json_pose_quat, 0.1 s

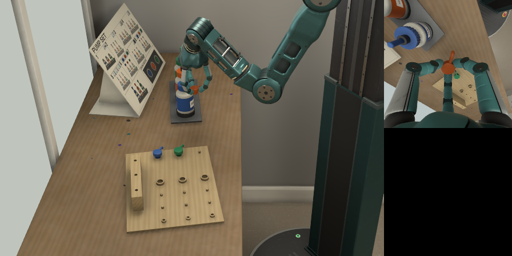R 303 -326 167, 0 0 -100, 14 99 0, 22, tips 0 -19 151, 17 10 152, -17 10 151. Base. Camera 1084 1072 1094, -40 -73 -56, -86 51 -5
{"arm": {"position": [0.303, -0.326, 0.167], "rotation": [0.000, 0.073, 0.997, 0.001], "gripper": 0.022, "thumb": [0.000, -0.019, 0.151], "index": [0.017, 0.010, 0.152], "middle": [-0.017, 0.010, 0.151]}, "base": [0.000, 0.000, 0.000]}

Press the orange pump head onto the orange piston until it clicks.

{"arm": {"position": [0.286, -0.368, 0.195], "rotation": [0.000, 0.146, 0.989, 0.001], "gripper": 0.018, "thumb": [0.000, 0.010, 0.134], "index": [-0.019, -0.011, 0.123], "middle": [0.018, -0.011, 0.124]}}
